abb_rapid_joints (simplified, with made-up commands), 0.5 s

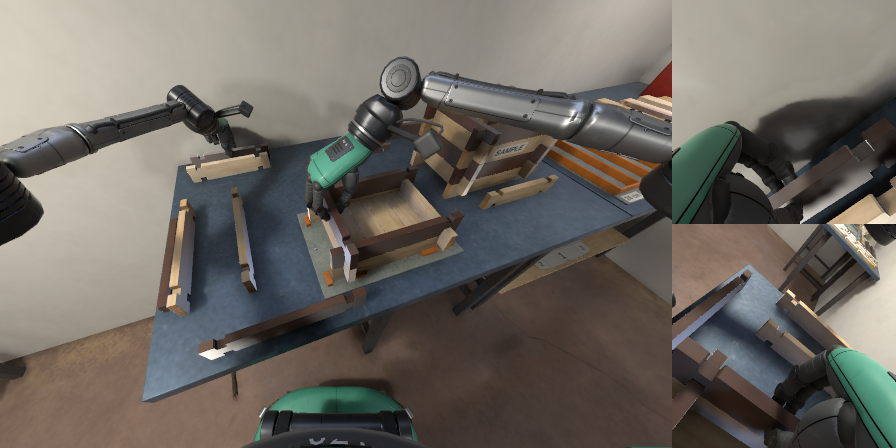R joints 100 35 -90 97 122 -66 -57, 441 9 114, 2 4 -100, -37 93 3, 11, tips 15 33 125, 23 60 125, 7 59 126, -9 40 61, -20 38 54. L joints 96 36 -99 56 60 -47 51, 749 315 45, 13 4 -99, -95 -28 -13, 9, tips 15 -34 124, 23 -57 125, 6 -57 125, -10 -40 60, -20 -38 54. Torso joints 225. Base. Head 0 41. Camera 147 0 421, 65 0 -76, 0 -100 0
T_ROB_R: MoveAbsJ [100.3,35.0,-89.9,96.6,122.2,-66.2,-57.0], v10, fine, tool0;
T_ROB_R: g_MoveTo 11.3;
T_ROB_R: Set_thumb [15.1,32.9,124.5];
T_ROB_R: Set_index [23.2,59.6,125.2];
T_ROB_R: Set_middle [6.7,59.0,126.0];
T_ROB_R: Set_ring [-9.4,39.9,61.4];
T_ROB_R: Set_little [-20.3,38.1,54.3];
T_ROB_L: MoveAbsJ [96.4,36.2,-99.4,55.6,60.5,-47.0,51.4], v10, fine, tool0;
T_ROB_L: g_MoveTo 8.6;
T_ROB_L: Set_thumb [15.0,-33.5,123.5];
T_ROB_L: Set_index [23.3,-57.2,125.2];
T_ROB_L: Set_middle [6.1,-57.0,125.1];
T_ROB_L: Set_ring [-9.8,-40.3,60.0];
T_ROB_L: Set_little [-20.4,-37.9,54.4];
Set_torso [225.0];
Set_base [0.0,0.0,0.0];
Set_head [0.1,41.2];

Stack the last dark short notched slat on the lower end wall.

T_ROB_R: MoveAbsJ [101.3,35.0,-88.7,96.5,122.8,-67.6,-56.1], v30, fine, tool0;
T_ROB_R: g_MoveTo 28.0;
T_ROB_R: Set_thumb [15.1,25.3,124.3];
T_ROB_R: Set_index [23.2,68.9,124.9];
T_ROB_R: Set_middle [6.7,68.4,125.7];
T_ROB_R: Set_ring [-9.4,39.9,63.4];
T_ROB_R: Set_little [-20.3,38.1,56.3];
T_ROB_L: MoveAbsJ [101.2,39.7,-95.8,62.9,63.7,-52.1,44.7], v150, fine, tool0;
T_ROB_L: g_MoveTo 0.0;
T_ROB_L: Set_thumb [17.9,-54.0,116.3];
T_ROB_L: Set_index [21.4,-46.5,121.2];
T_ROB_L: Set_middle [5.1,-46.5,120.4];
T_ROB_L: Set_ring [-10.0,-40.6,60.1];
T_ROB_L: Set_little [-19.8,-37.8,54.4];
Set_base [0.0,0.1,0.0];
Set_head [0.0,41.2];
